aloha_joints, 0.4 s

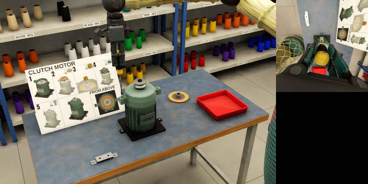R joints 111 17 80 80 110 90 13, 802 73 364, 0 0 -100, 76 -65 0, 31. Torso joints 623. Base. Camera -16 837 882, 59 -63 -52, -74 -67 -3
[1.934, 0.289, 1.395, 1.404, 1.926, 1.568, 0.221, 0.28, 0.623, 0.000, 0.000, 0.000]

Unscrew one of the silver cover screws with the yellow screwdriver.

[1.994, 0.283, 1.302, 1.407, 1.998, 1.509, 1.062, 0.00, 0.623, 0.000, 0.000, 0.000]
